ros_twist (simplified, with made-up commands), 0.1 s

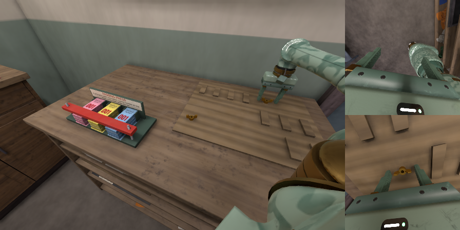R 341 -721 30, -1 -1 -100, 86 51 -1, 62. L 320 403 58, 0 0 -100, 0 -100 0, 110. Base. Head -37 41. Camera 199 -51 385, 60 -45 -66, -60 -80 0

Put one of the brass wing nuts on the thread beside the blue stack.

right_twist: {linear: {x: 0.000, y: 0.000, z: 0.000}, angular: {x: 0.00, y: 0.00, z: 0.00}}
right_gripper: {position: 0.062}
left_twist: {linear: {x: 0.000, y: 0.000, z: 0.000}, angular: {x: 0.00, y: 0.00, z: 0.00}}
left_gripper: {position: 0.110}
cmd_vel: {linear: {x: 0.000, y: 0.000}, angular: {z: 0.00}}
head: {pan: 0.00, tilt: 0.00}
